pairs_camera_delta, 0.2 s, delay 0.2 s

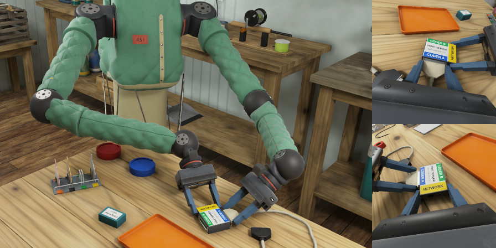R 57 239 1261, 30 85 -43, -92 14 -37, 64. L 130 250 1235, -75 66 -2, -38 -42 83, 53. Camera 777, 4 -90 -43

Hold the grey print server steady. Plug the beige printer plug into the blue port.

R: position x=+10 y=-1 z=+5 rotation rx=+0.1 ry=-3.5 rz=-1.6 grip=-10 | L: position x=-11 y=+2 z=-4 rotation rx=-0.5 ry=-0.5 rz=+0.9 grip=-10
